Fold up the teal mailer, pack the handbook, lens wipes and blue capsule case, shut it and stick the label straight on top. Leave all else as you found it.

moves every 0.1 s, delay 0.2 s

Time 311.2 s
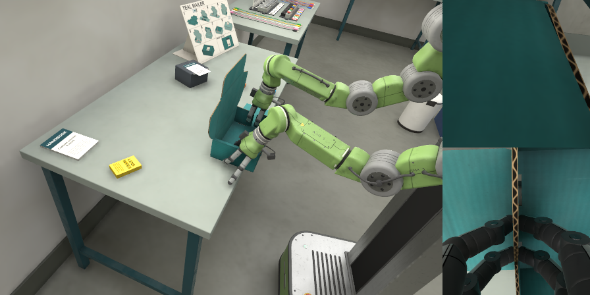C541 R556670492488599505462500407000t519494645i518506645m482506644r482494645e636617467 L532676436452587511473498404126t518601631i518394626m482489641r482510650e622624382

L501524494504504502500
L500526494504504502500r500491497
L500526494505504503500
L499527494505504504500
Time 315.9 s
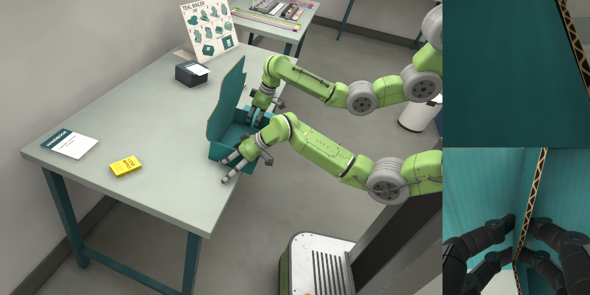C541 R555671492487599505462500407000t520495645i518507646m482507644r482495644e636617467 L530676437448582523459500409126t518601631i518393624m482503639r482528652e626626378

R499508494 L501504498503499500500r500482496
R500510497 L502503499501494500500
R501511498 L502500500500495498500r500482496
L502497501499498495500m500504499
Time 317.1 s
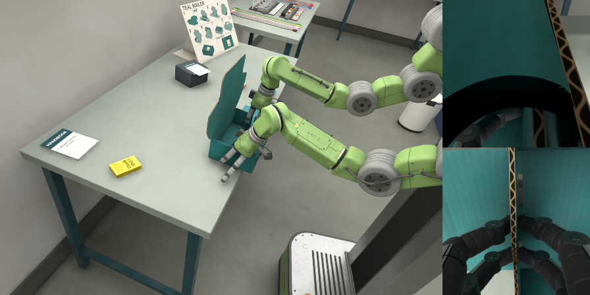C541 R554671489487599505462500407000t519494645i518506645m482506644r482494644e636617466 L530674436461589521457503410126t518601631i518393624m482502641r482524651e619622381

hold
hold
L500502500
L500504500
L500507501
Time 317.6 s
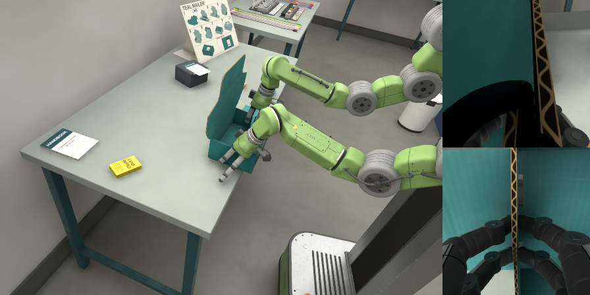C541 R554671489487599505462500408000t519494645i518506645m482506644r482494644e636617466 L530674436462589523454503412126t518601631i518393624m482502641r482525651e619622380

L500507501
L500507501
L501509500
L501512500
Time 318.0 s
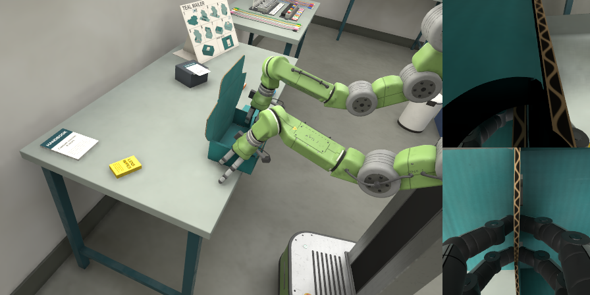C541 R554671489487599505462500408000t519494645i518506645m482506644r482494644e636617466 L530675436461589523454503411126t518601631i518393624m482503640r482525651e619622380

L501514500
L501517500
L501520500r500497502
L501521500r500494502
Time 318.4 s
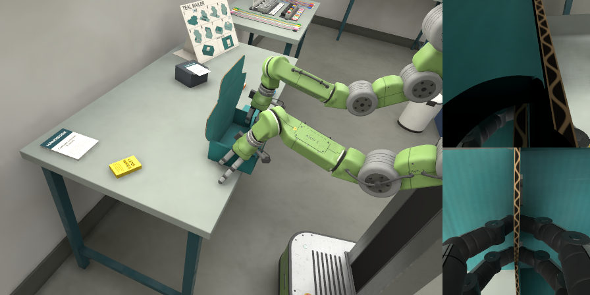C541 R554671489487599505462500408000t519494645i518506645m482506644r482494645e636617466 L529676436461589523454502411126t518601631i518393624m482503640r482524650e619622380

L501522500r500492502
L501523500
L501524500r500492501
L502525500
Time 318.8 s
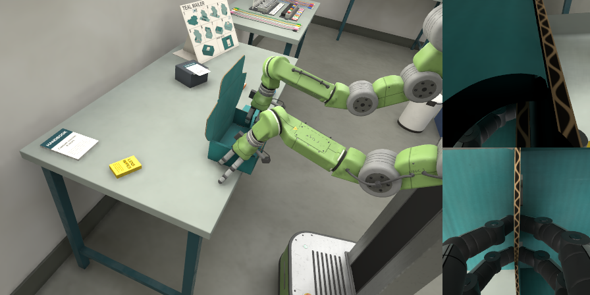C541 R554670489487599505462500408000t519494645i518506645m482506644r482494645e635617466 L529676436460589523454502411126t518601631i518393624m482502641r482524651e618622381

R501512500 L502526500
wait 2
L502525501501501498500
L501525501502501499500
L500524501503501501500
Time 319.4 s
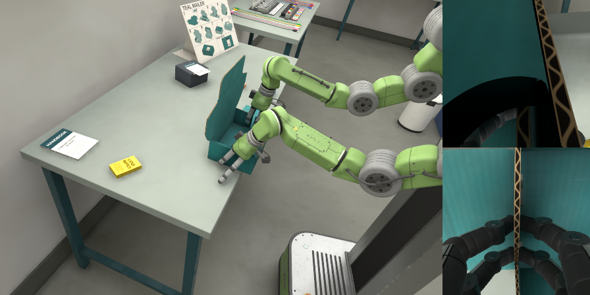C541 R555671489487599505462500408000t519494645i518506645m482506644r482494645e635617466 L529676436459589522454501411126t518601631i518393624m482501641r482523652e618622381

L499524502503501502500
L498524502503501503500
L498523502504501505500
L498523501504501505500
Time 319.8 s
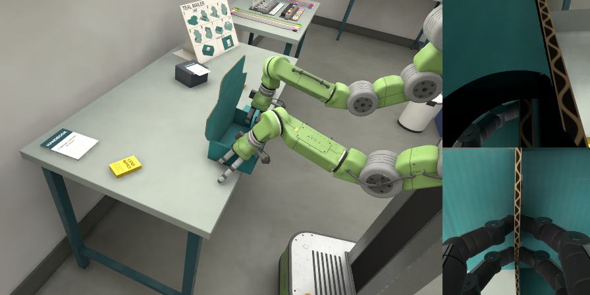C541 R555671489487599505462500408000t519494645i518506645m482506644r482494645e635617466 L529676436457587523454501411126t518601631i518393624m482502641r482524653e619623380

L498523501504501505500
hold
L498524501503501505500
Lr500492499
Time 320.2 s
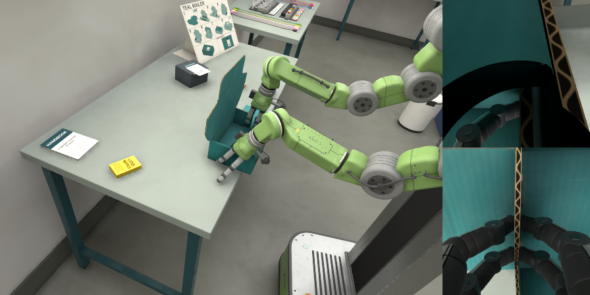C541 R555671489487599505462500408000t519494645i518506645m482506644r482494645e635617466 L528675436455586525454502411126t518601631i518393624m482502641r482525654e620623380

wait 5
Lm500508494r500493498
Lm500509493r500490497
L499524500
hold
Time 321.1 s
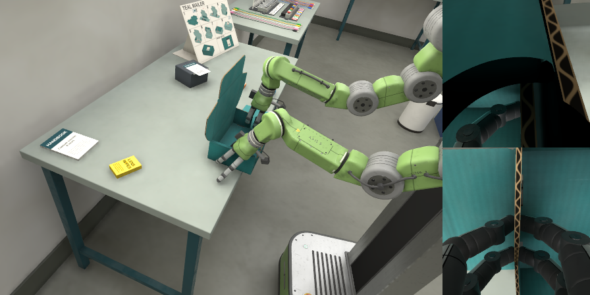C541 R555671489487599505462500408000t519494645i518506645m482506644r482494645e635617466 L528675437455586525453501412126t518601631i518393624m482503640r482525654e620623380

Lm500507495
hold
hold
hold
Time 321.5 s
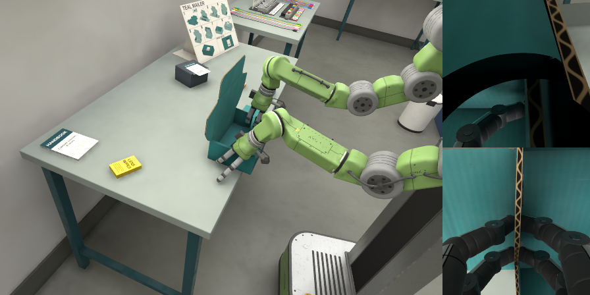C541 R555671489487599505462500408000t519494645i518507645m482506644r482494645e635617466 L528675437455586524454500411126t518601631i518393624m482504639r482526653e620623380

hold
hold
Lm500493506r500506498
Lm500489507r500507498
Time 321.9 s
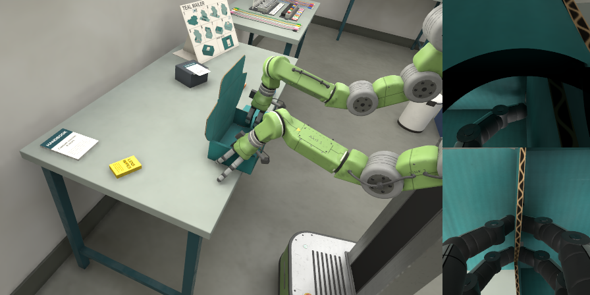C541 R555671490487599505462500408000t519494645i518506645m482506644r482494644e636617466 L528676437453585523455499411126t518601631i518393624m482505637r482527653e621624380

Lm500485508
Lm500490505r500504499
Lm500496503r500504499
Lm500501501r500504499
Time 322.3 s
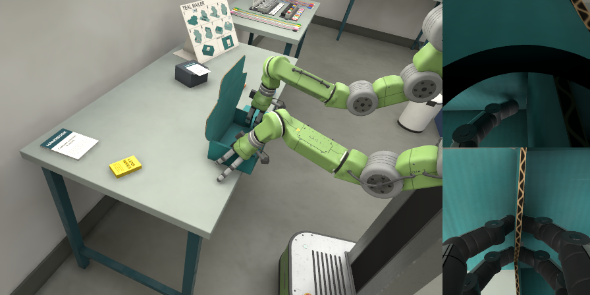C541 R555671490487599505462500408000t519494645i518507645m482506644r482494644e636617466 L528676438453585523455499411126t518601631i518393624m482493645r482532651e620624380

Lm500503501r500504499
Lt500499500m500504501r500503499
Lm500504501
hold
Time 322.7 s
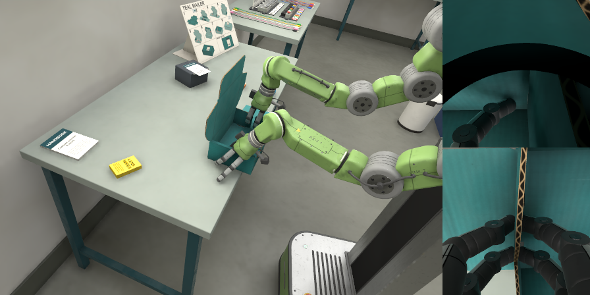C541 R555671490487599505462500408000t519494645i518506645m482506644r482494644e636617466 L528676438452585524455499411126t518601631i518393624m482493647r482536649e621624380

Lt500499501m500502500
Lm500500499
L500518493503502500500m500498499
L503514495501502497500t500498501m500496498
L506508496499502493500t500496503m500495499
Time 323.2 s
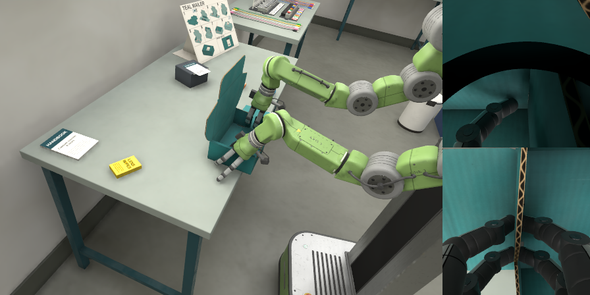C541 R555671490487599505462500407000t519494645i518507645m482506644r482494644e636617466 L528676438452584524455499411126t518600631i518393624m482495647r482538649e621624380

L508502496499501491500t500494505m500494501
L508498494498501490500t501491507m500495503r500502499
L504498491499499493500t501491507m500499503r500503499
L499498490501497497500t501495503m500505501r500503498
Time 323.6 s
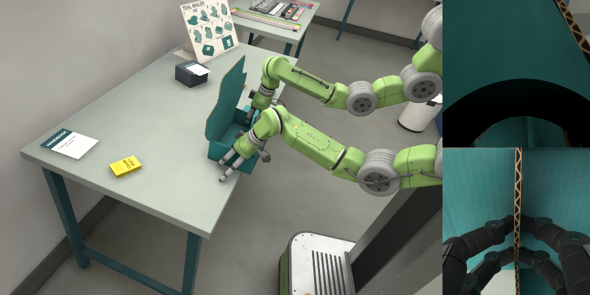C541 R554671489488599505462500407000t519494645i518506645m482506644r482494644e636617466 L530676437460589520455500411126t518595635i518393624m482491645r482538649e619622381

L497500491501497500500t501502498m500504500
L497502494501498501500t501511491
L498502497t501515487m500501499r500501500
Lt500509493m500502498
